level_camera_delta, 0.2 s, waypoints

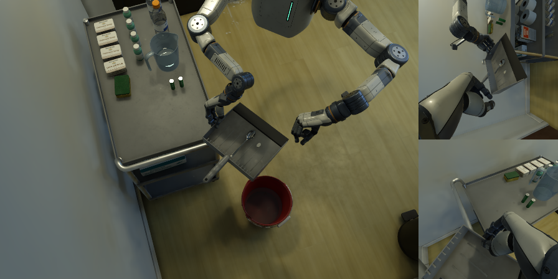R -9 1292 553, -2 81 -59, -84 31 45, 0, tips 17 38 124, 20 51 124, 5 52 125, -12 49 120, -28 51 109. L 282 1182 444, -24 78 -58, 92 1 -38, 0, tips 15 -37 124, 16 -56 125, 6 -44 74, -10 -40 66, -21 -39 60. Camera 2300, -2 93 36, 100 2 0

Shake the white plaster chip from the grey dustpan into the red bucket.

R545504474499490499500t503533483i499488495m500491496r501494497l500500500 L493509502501501500501i500500500m500500500r500500500l500500500
